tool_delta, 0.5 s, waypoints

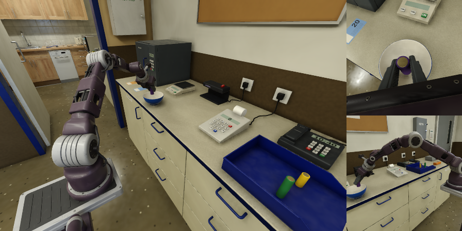R -148 386 972, 19 74 65, 96 0 -28, 25. Camera 509, 0 53 85, 100 0 0

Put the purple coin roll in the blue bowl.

R470495568500500500475
